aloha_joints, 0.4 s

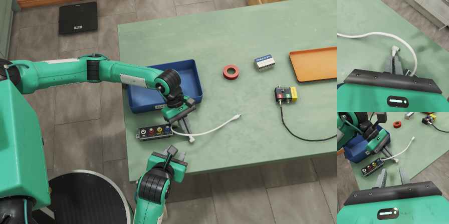R joints 29 28 -27 129 -129 80 3, 538 -79 127, 49 63 -60, 79 -62 -2, 36. L joints 45 24 -45 98 -114 81 -22, 611 32 22, 13 -56 -82, -96 -28 4, 5. Torso joints 554. Camera 442 -522 1173, 10 49 -87, 95 -30 -6
[0.789, 0.419, -0.783, 1.714, -1.997, 1.422, -0.379, 0.04, 0.513, 0.490, -0.464, 2.244, -2.255, 1.391, 0.053, 0.33, 0.554]

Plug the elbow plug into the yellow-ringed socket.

[0.882, 0.415, -0.738, 1.689, -1.781, 1.518, -0.607, 0.00, 0.586, 0.432, -0.412, 2.151, -2.085, 1.496, 0.207, 0.33, 0.554]
